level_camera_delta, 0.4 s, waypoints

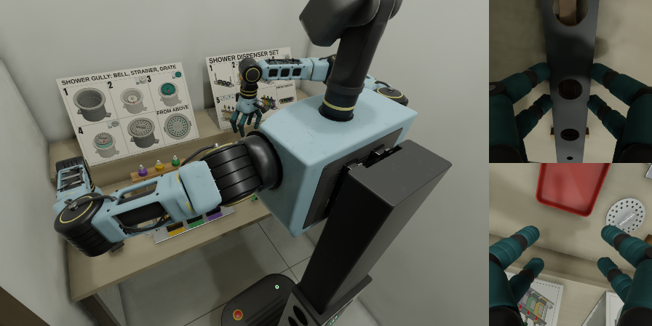R 39 565 835, 0 100 0, -68 0 -74, 57, tips 19 -37 131, 19 37 131, -19 37 131, -19 -37 131. L -437 743 528, 0 100 0, 72 0 69, 34, tips 19 24 130, 19 -26 131, -19 -25 131, -19 25 130. Base. Camera 778, 4 66 75, 100 -6 0

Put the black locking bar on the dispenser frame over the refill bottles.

R500500500500500500501i500500500m500500500r500500500 L517391530500539500485t500483494i500529488m500529488r500472489 B500500500
